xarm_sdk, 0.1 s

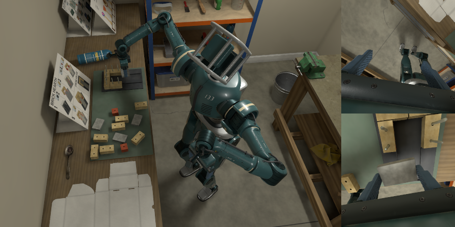R 258 -592 138, 0 0 -100, -34 -94 0, 77. L 353 297 377, 0 0 -100, 0 -100 0, 110. Base. Camera 777 664 1478, -35 -48 -80, -83 56 2
right.set_servo_cartesian([257.7, -592.2, 138.3, 180.0, 0.3, -19.8])
right.set_gripper_position(597)
left.set_servo_cartesian([353.3, 296.9, 376.7, 180.0, 0.0, 0.0])
left.set_gripper_position(850)
base.move(0.0, 0.0, 0.0)

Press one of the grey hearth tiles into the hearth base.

right.set_servo_cartesian([242.0, -619.0, 125.3, 180.0, 0.2, -25.8])
right.set_gripper_position(518)
left.set_servo_cartesian([353.5, 297.0, 376.5, 180.0, 0.1, 0.0])
base.move(0.0, -0.1, 0.0)
